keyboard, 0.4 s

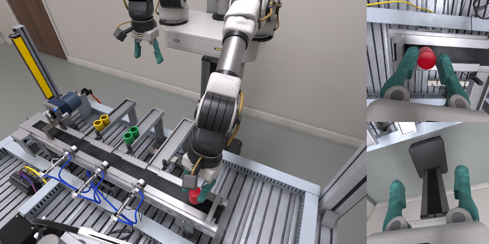R -122 324 647, 0 100 0, -88 0 47, 72. L 13 442 239, -20 95 -26, -79 0 62, 26. Camera 1468, -2 69 72, 100 3 0

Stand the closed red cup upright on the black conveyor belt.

L> d10 f20 s1 x10
